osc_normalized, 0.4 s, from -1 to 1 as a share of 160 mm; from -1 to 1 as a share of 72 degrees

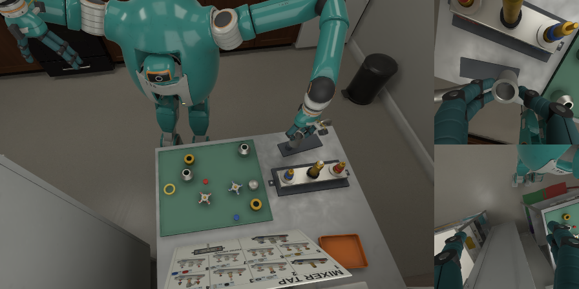R 289 -247 389, 0 0 -100, 0 100 0, 126, tips 0 -75 146, 12 74 147, -12 74 147. L 286 528 123, 0 0 -100, 55 -84 0, 32, tips 0 24 144, 12 -26 147, -12 -25 146. Base. Camera 795 306 877, -50 -7 -86, -13 99 -1

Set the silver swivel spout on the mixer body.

[0.000, 0.000, 0.000, 0.000, 0.000, 0.000, -1.00, 0.000, 0.000, 0.000, 0.000, 0.000, 0.000, 0.000, 0.000, 0.000, 0.309, 0.195, 0.318, 0.016, 0.014, 0.468, 0.72, 0.000, 0.000, 0.000, 0.000, 0.000, 0.000, 0.000, 0.000, 0.000, 0.000, 0.000, 0.000]
